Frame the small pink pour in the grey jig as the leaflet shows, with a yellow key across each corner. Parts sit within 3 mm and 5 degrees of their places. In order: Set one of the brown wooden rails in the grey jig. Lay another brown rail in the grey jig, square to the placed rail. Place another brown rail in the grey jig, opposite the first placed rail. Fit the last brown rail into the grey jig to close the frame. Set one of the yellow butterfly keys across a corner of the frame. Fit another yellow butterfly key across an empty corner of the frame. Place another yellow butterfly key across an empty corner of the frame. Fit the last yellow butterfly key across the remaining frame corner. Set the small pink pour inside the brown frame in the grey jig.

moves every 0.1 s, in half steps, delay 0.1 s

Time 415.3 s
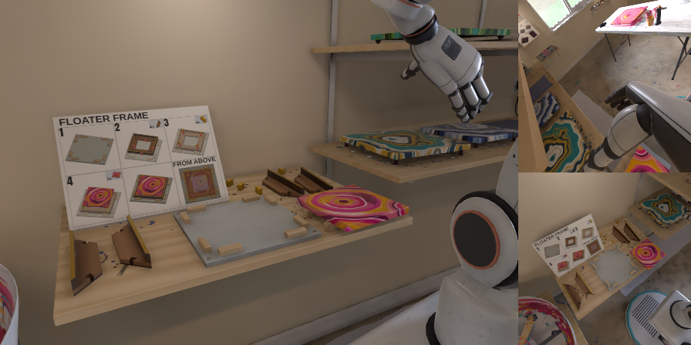C517 R610519469518557580581538455136t521485675i530648677m506649678r482650673l460647646e589471330

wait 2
Ri501500500m501500500r500485502l500497502
Ri503500500m502500500r501441491l502469509
Ri503500500m503500500r502417458l509424494
Rr503431425l510414454
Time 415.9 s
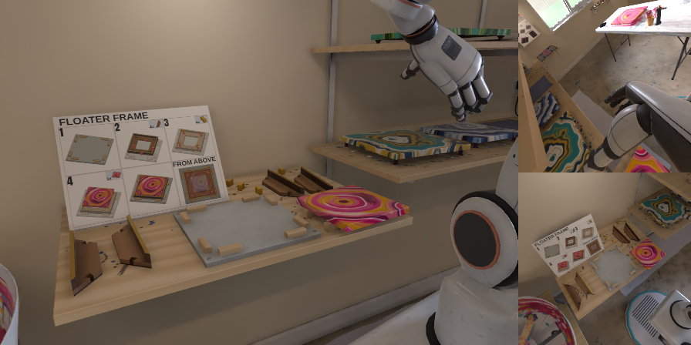C517 R610519469518557580581538455136t521485675i532648677m507649678r483606670l462625654e589471330

Rr502470435l506447436
Rr501494467l501487452
Rr501500492l499502479
Ri501498501r501500497l501501492
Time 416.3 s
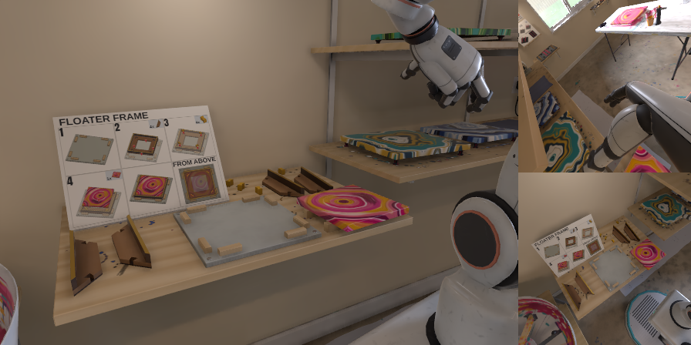C517 R610519469518557580581538455136t521484675i533648677m509649678r485557596l469555591e589471330

R496500503t500506501i501491501m500494500
R493502507t500511502i500486501m500488500
R486506512t500512501i500488500m500488500
R480508515500498500500t500512500i500490499m500488500
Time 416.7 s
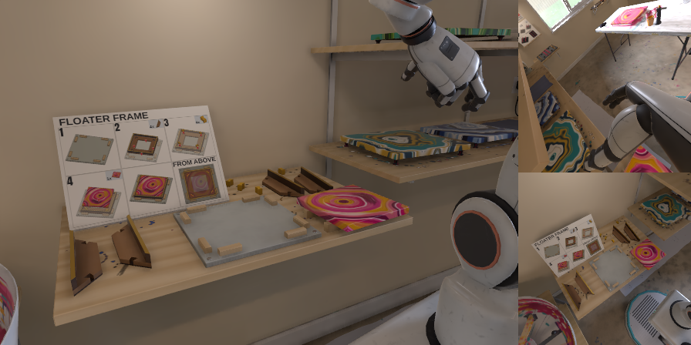C517 R609519470518557580581538455124t522493677i533636678m509640678r486557594l470555585e589470330

R475512520t500510500i500489500m500488500
R471514523500498498500t500511500i500488500m500488500
R465520524498498498500t500512500i500487500m500488500
R459526525498496500500t500510500i500488500m500488500
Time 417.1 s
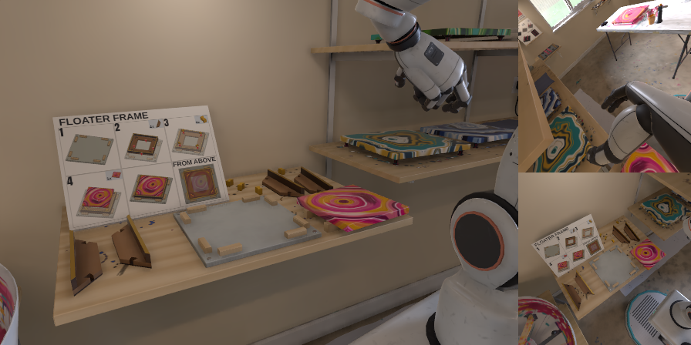C517 R603522474518557580582537455095t522507677i534621678m509625678r486557594l470555585e589469336

R453530524500494500500t500510500i500488500m500488500
R453534520500494498500t500510500i500488500m500488500
R452538518498494498500t500510500i500488500m500488500
R453542520496492499500t500510500i500488500m500488500
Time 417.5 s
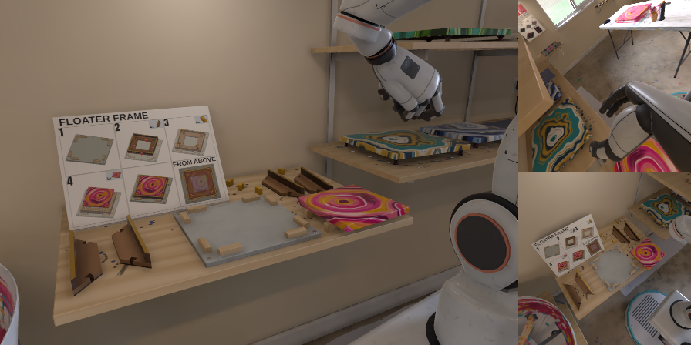C517 R592529479516558580583535457066t522520677i534606678m509609678r486557594l470555585e588467344

R455542520496492499500t500510500i500489500m500488500
R457542519497490496500t500510500i500495500m500494500
R457540523495488497500t500511500i500497500m500495500
R459540525495486497500t500503499i500497499m500497499l500500499
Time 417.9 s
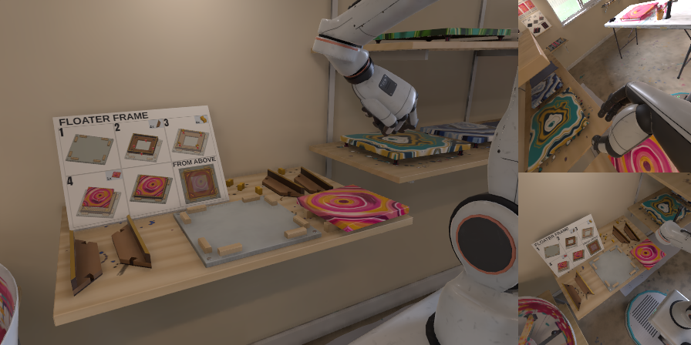C517 R582539484513560579587532461042t522532677i534594678m509597678r486557594l470555585e585467352

R460542527493486495500t501513497i499492498m500490498r500501497l500501497
R462540530493484495500t500503500i500500501m500498500r499500500l500501500
R465538534493482495500t500508499i500498500m500498500r500500499l500500499
R467538534493480493500t501516496i499494498m500494498r500501496l501501497
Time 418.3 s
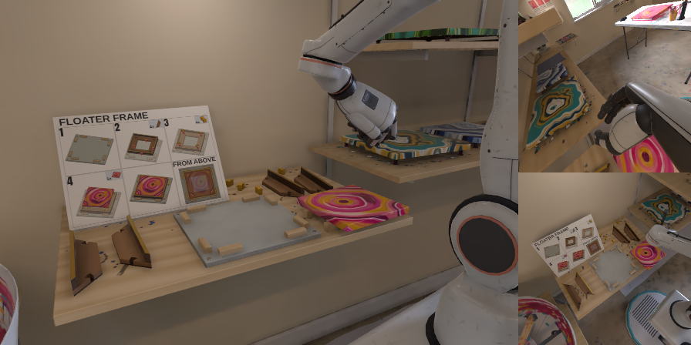C517 R573548490508563577591526469028t522542676i533590678m509591677r486557593l470556584e581467361

R466538538493478493500t499498501i500502500m500502501r500500501l501500501
R466536540491476491500
R470534541491476491500t499489503l500500502
R472532541491476491500l500500501
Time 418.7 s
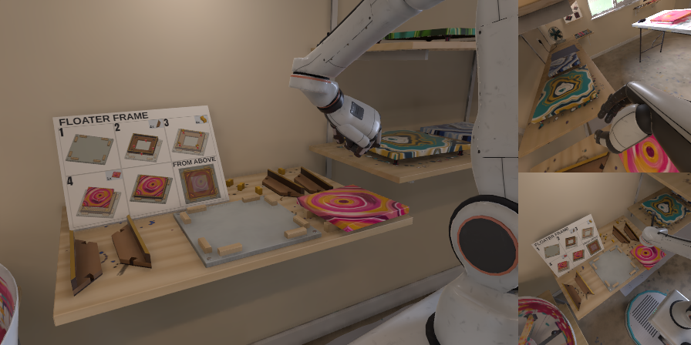C517 R565557499500568573597518483029t521542676i533592678m509592678r486557593l470556585e576468370

R472530541491476491500
R472530541491474491500
R475530543491474491500
R475528543491474491500
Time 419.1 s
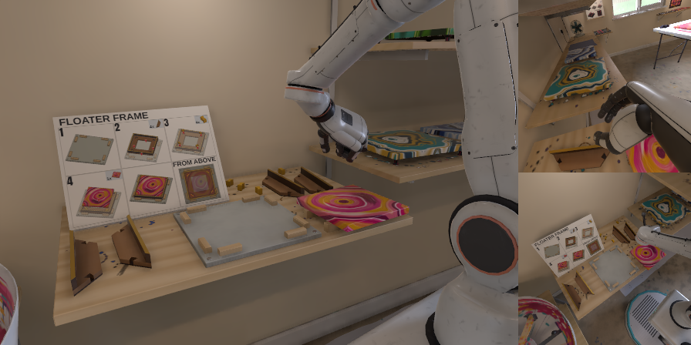C517 R558564508492574567599511500031t521540677i533593678m509593678r486557594l470556585e572470378

R473528545491476491500
R475530545492476491500
R475530543492478491500
R476528538493480493500
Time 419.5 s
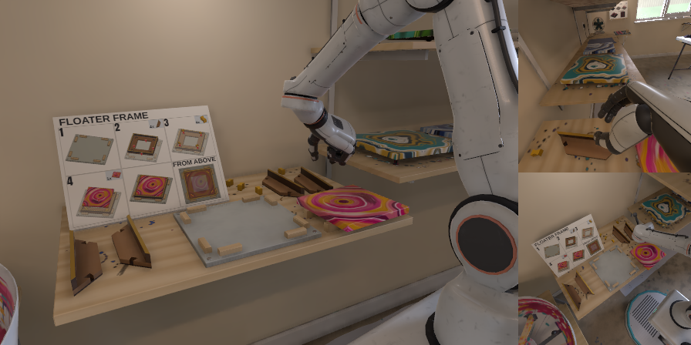C517 R551572517486580559598504517031t521540677i533593678m509593678r486557594l470556585e568473386

R479526532495484495500
R484522525497486494500
R485518519497488496500
R488516514497492496500
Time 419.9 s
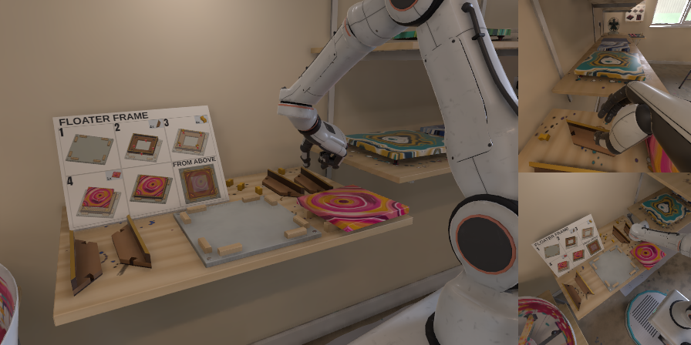C517 R546578524484583553596501528031t521540677i533593678m509593678r486557594l470556585e565477394

R490512512498494498500
R491510508
R496504503
hold
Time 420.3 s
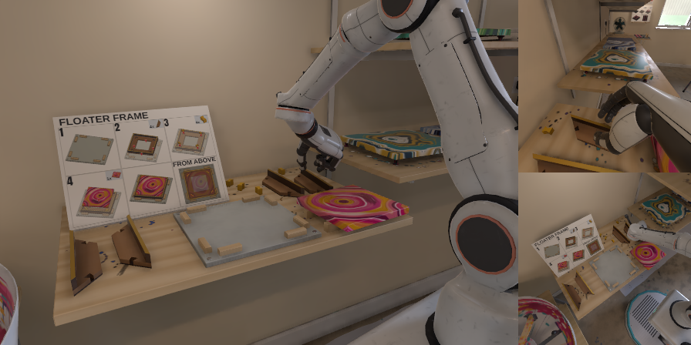C517 R544582526483584551595500532031t521540677i533593678m509593678r486557594l470556585e563479397

hold
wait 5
R504496497
hold
R502498498
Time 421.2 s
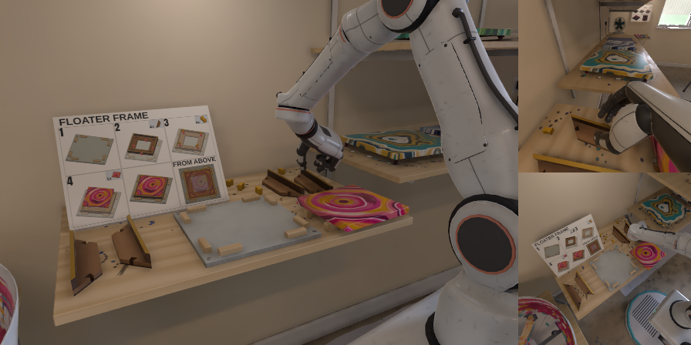C517 R544581526483584551595500532031t521540677i533593678m509593678r486557594l470556585e563479397

hold
hold
R507498503
R515498508
R520500509500500498500
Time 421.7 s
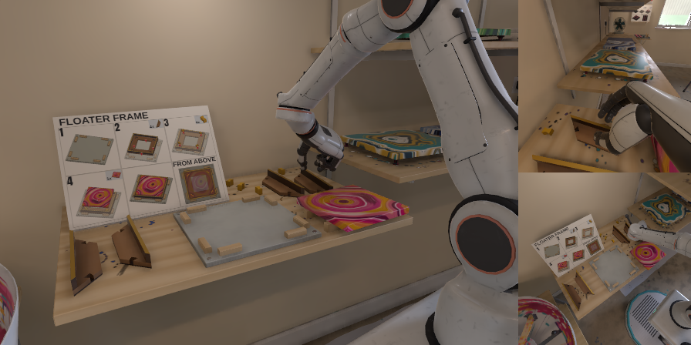C517 R545581527483584551595500532031t521540677i533593678m509593678r486557594l470556585e564479397

R518502509t500502500m500499500
R513508506t500506500i500495500m500494500
R509516503
R504526499i500495500m500495500
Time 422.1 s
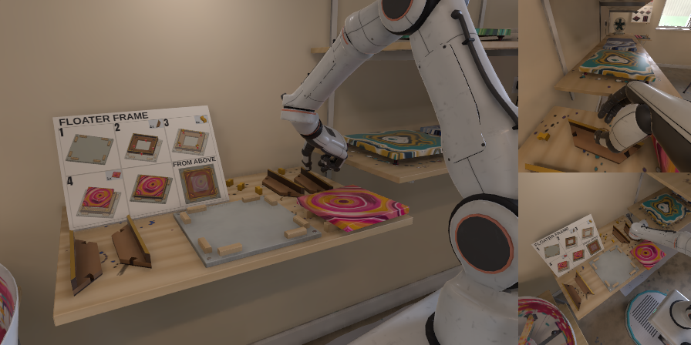C517 R548583529483584551595499532025t521544677i533590678m509590678r486557594l470556585e564480398

R502534498t500503499m500498499l500500499
R500534498t501508498i500496499m500496498r500500497l500500497
R500526498t500501500i500499500m500499500r500500501l501500500
R502516498r500500501l501500501
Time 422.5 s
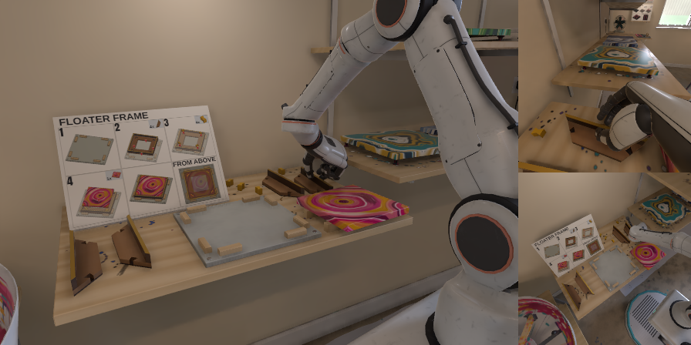C517 R548590529483584551595499532013t522550675i533585678m509585677r486557592l469556583e563482401

Rt499496501m500502501
hold
Rt500499500i500499500m500499500
R500498498t500505500i500495500m500495500
hold
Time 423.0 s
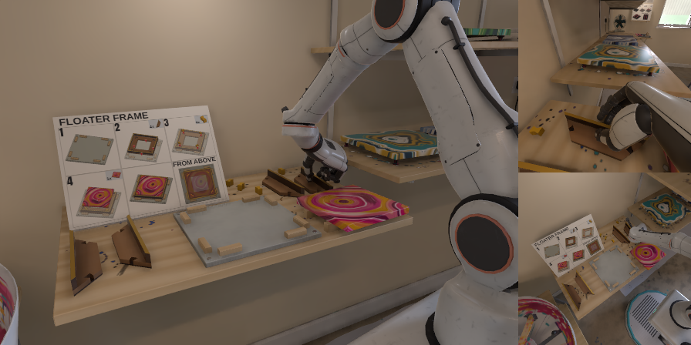C517 R548592529483584551595499532018t522547676i533586678m509586678r486557594l470556585e563483402

Ri500494500m500495500
Rt500504500i500494500m500495500
Rt500504500i500494500m500495500
Rt500499500i500499500m500498500
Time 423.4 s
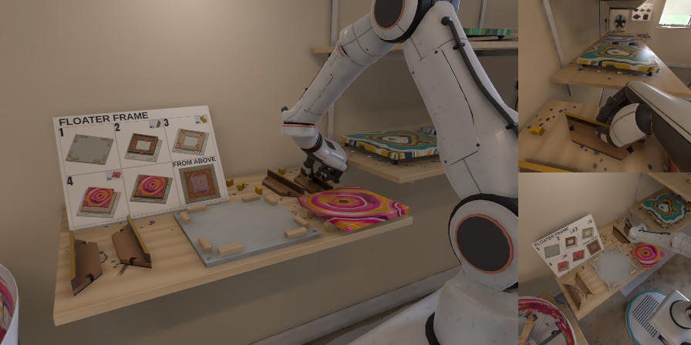C517 R548592529483584551595499532006t522552677i534579679m509580678r486557594l470556585e563483402

Rt500507497i499496498m500497498r500500498l500500499
Rt501515494i498493496m500494496r500500496l500500496
Rt502521493i498490496m500492495r500500496l501500496
Rr500500496l501501496
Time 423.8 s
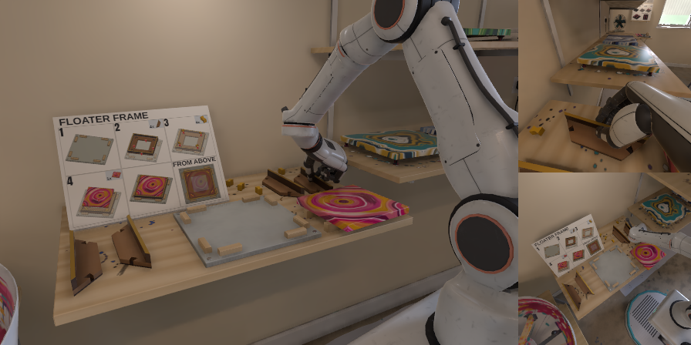C517 R548592529483584551595499532004t522553676i534578678m509578678r486557592l470556583e563483402

Rm499492496r500500496l501501496
Rt502518494r500500496
Rr500501496l500501497
Rr500501496l500501497
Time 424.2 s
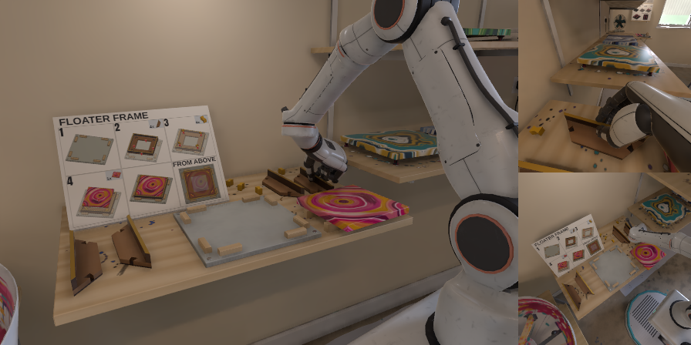C517 R548592529484584551595499532003t522554676i534578678m509578677r486557587l470557578e563483402

hold
R499486496r499501496l500501497
R499468494
R491446479
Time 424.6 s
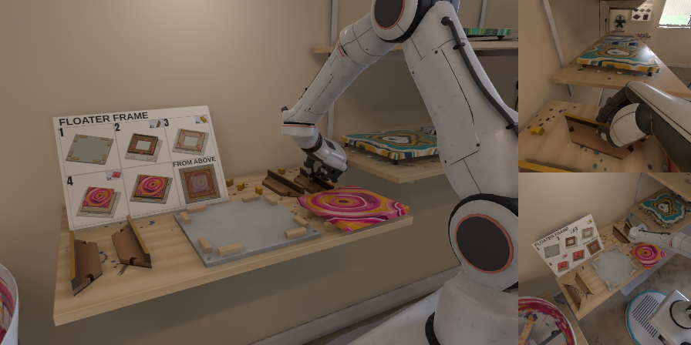C517 R548591529484584551595499532003t522554676i534578678m509578677r486558582l470558575e563482402

R481434457500498500500r500502499l500501499
R466432429500496500500
R452444404500494500500
R444460390500492500500r499502499
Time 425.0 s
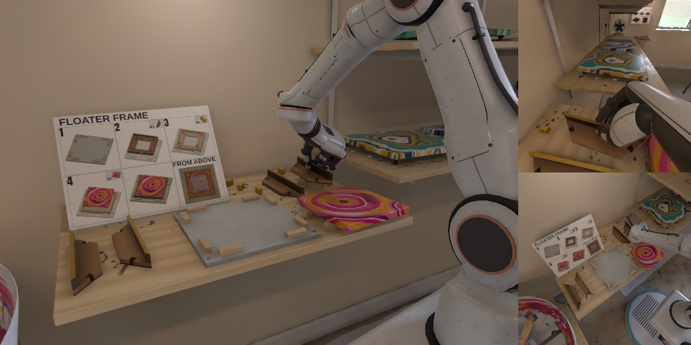C517 R544578520483584551594499533003t522554676i534578678m509578677r486560580l469560573e565476391

R443474384500492500500
R443488384498492498500
R443496384498492498500
R443508386498492500500
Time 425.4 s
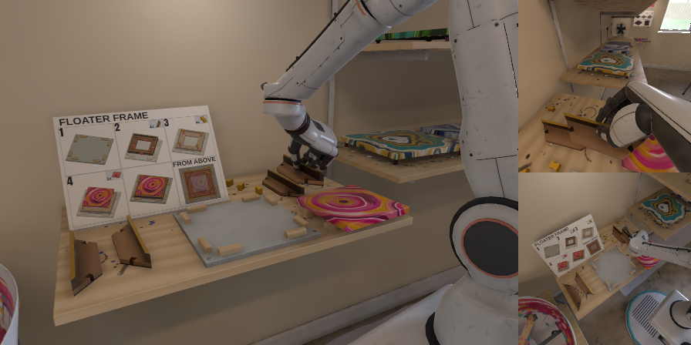C517 R531572495481584551592498538003t522554676i534578678m509578677r485561580l469560573e569470374

R446518389498492500500
R455530410498494500500
R467538434496494501500
R481540460496496501500
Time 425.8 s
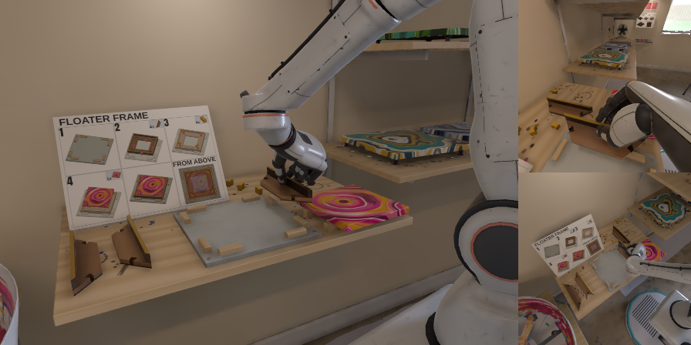C517 R520575473479583551591497542003t522554676i534578678m509578677r485561580l469560573e571468366

R493534481
R499522494
R502508498
hold
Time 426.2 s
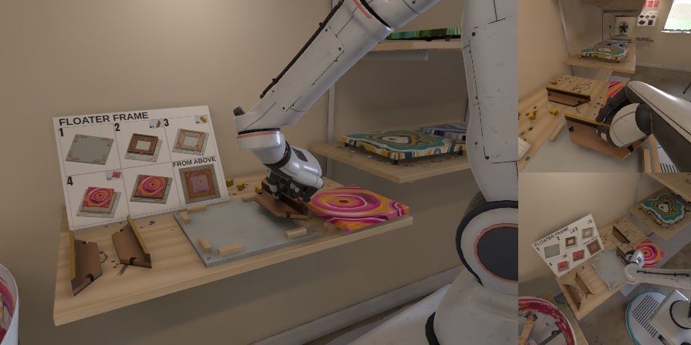C517 R517582467478584550590497543003t522554676i534578678m509578677r485561580l469560573e568469367

hold
hold
hold
hold
R498504502
